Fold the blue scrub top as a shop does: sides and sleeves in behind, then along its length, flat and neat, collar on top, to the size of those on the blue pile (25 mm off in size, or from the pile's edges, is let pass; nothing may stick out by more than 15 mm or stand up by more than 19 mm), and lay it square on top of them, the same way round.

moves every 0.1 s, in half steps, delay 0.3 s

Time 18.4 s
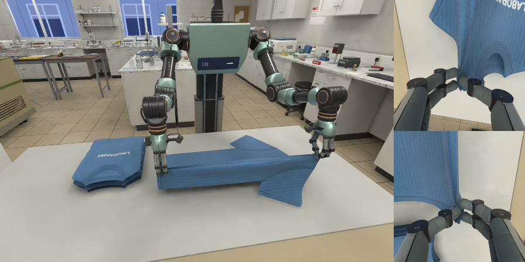C529 R467614387502599486514486402000t500494643i512508645m488508645e461574473 L621614409502599487486514598000t500508643i512491645m488491645e604575493

R499480494494500499500 L503480495496500499500
R501478494494500501500 L501476494494500499500
R502472492494500501500 L502474492492500498500
R502468490492500498500 L502470492492500500500
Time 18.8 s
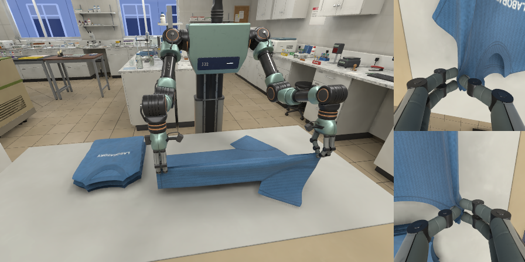C529 R467612386503599485514485402000t500494643i512508645m488508645e460574473 L621612408502599485486515598000t500508643i512491645m488491645e604574493

R500464488492500498500m500486494 L502464488492500500500
R500460488490500498500 L502460488492500498500
R503456486490500498500 L503458486490500498500
R503454486490500498500 L501454484488500498500
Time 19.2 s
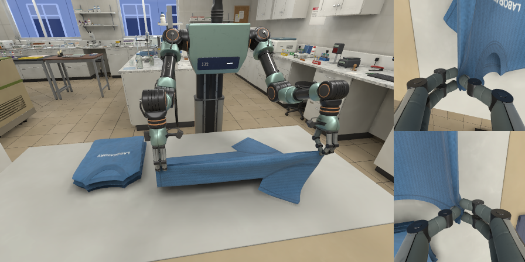C529 R467607384503598480514480403000t500494643i512508645m488508645e460573472 L621607406503598480486520597000t500508643i512491645m488491645e605574492

R501452484488500500500i500486493 L503450484488500498500
R501452486488500500500 L503450484488500498500
R501448484488500498500 L503448484488500500500
R501448484488500498500 L503450484488500500500
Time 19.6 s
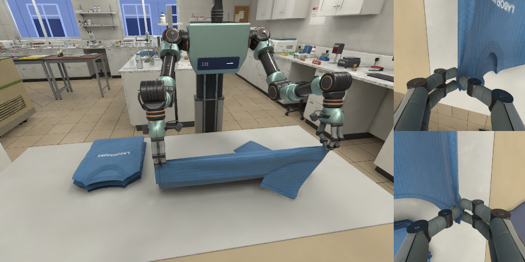C529 R468599381504596474514474405000t500494643i512508645m488508645e460571470 L622599403504596474486526595000t500508643i512491645m488491645e605572491

R501450484488500498500 L503450484488500498500
R503448486488500500500 L501448484488500498500i500515493
R503446486488500500500 L501446484488500498500
R503448486488500498500 L503448486488500500500
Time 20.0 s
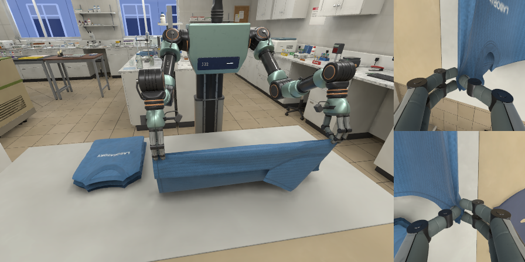C529 R468589377505594466513466407000t500494643i512508645m488508645e460569468 L622589399505594466487534593000t500508643i512491645m488491645e606570489

R501446484488500498500 L503446486488500498500
R501448486490500498500 L503448486488500498500
R501446486488500498500 L501446486488500498500
R501446486488500498500 L503448486490500500500
